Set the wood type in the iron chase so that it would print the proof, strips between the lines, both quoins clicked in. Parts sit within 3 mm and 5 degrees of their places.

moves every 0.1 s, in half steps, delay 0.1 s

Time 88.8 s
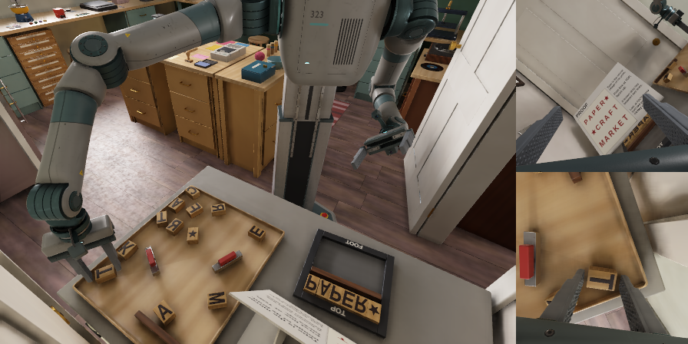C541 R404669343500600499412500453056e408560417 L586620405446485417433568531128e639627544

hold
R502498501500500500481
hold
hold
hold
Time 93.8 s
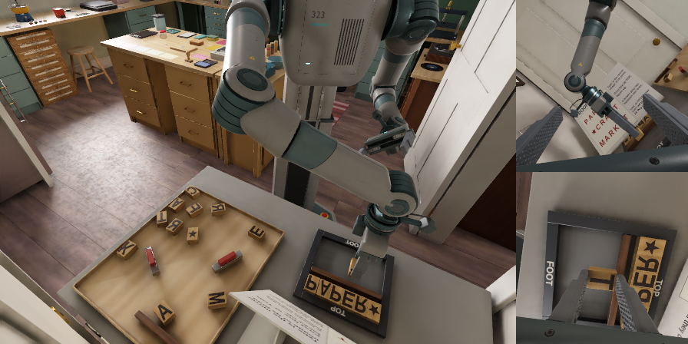C541 R567663345500600499458499409044e494562373 L586620405446485417433568531128e639627544

R496532501
R493520494500500500500
R491510487
R489502480
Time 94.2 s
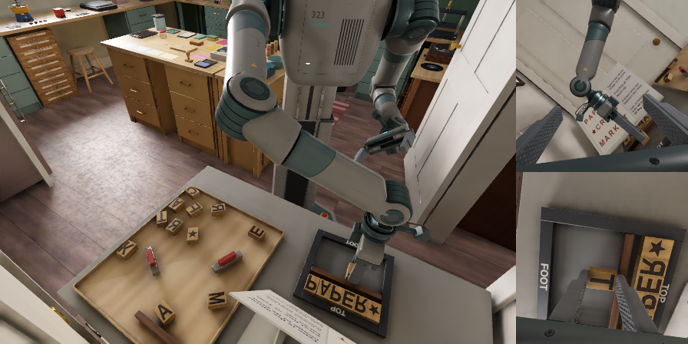C541 R566669345499600500458500409044e495566374 L586620404446485417433567531128e639627544

R487500480
R490500483
R492502490
hold
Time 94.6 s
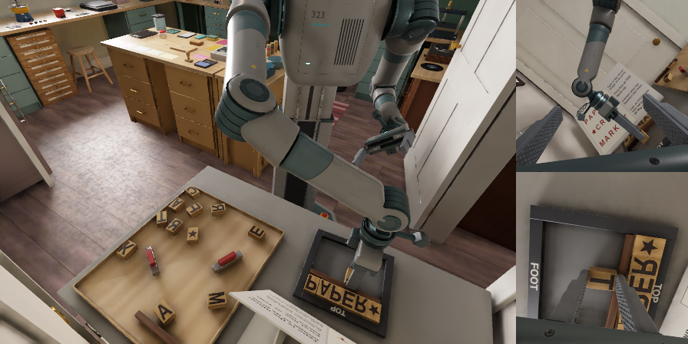C541 R565669342500600500458500409044e494567374 L586620405446485417433568531128e639627544

hold
hold
hold
R498498499500500500510
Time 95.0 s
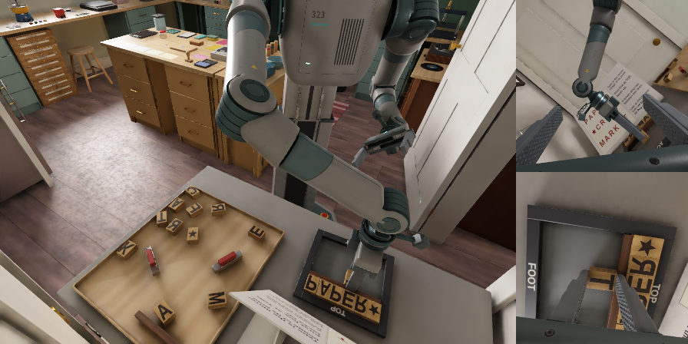C541 R565669341500600500457500409044e495567374 L586620405446485417433567531128e639627544

R498498501500500500505
hold
hold
hold
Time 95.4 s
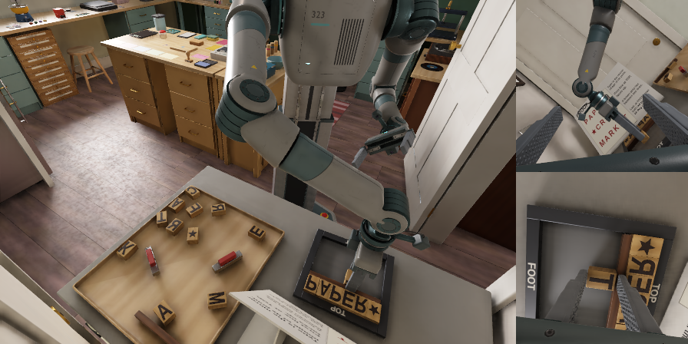C541 R564669341500600500457500410049e495567374 L586620405446485417433567531128e639627544

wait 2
R499492502
R499484502
R499474502
R495466505500498500500
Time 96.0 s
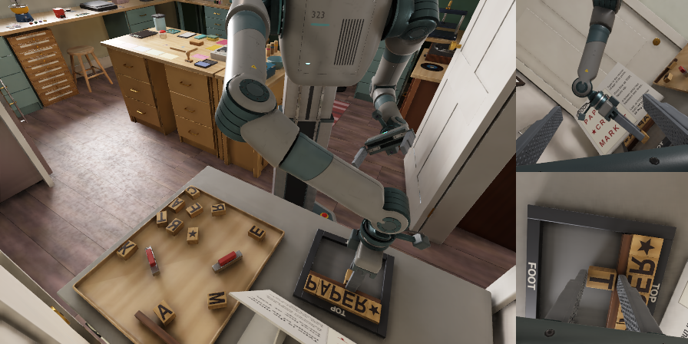C541 R564669341500600500457500409049e494566374 L586620404446485417433568531128e639627544

R480456511500488500500
R461448521500474500500
R428448537500452500500
R397452553500430500500
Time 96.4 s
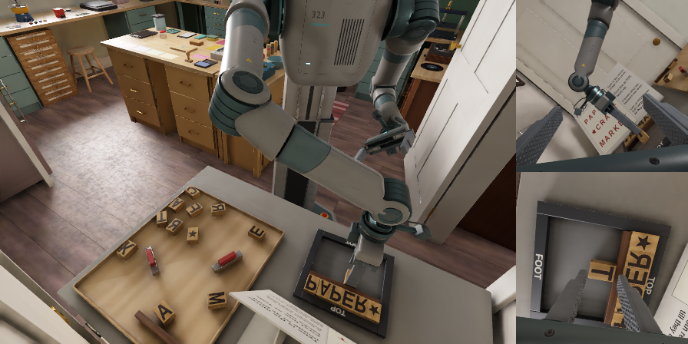C541 R562663342499600500463500407049e490562373 L586620404446485417433567531128e639627544

R373466565500414500500
R361478572502404501500
R358490576502400501500e365466534
R355496577502400501500e366468543
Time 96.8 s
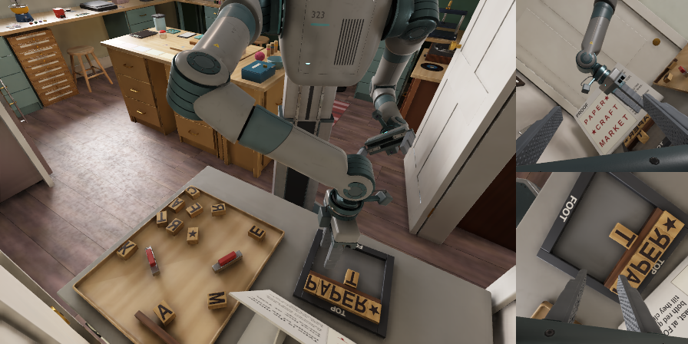C541 R544656351500600499505499400049e470555375 L586620405446485417433568531128e639627544

R355498577502400501500e371470550
R355498577504400501500e370470559
R355500577503398503500e373470565
R355498577501398502500e377472575
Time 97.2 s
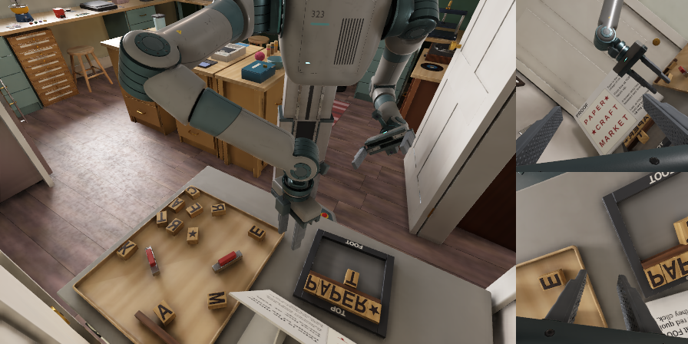C541 R520656363500600499558499419049e448549383 L586620405446485417433568531128e639627544

R355498577501398502500
R357498578502400501500e374490601
R357504578502400501500e374508615
R357510578501400502500e374520630
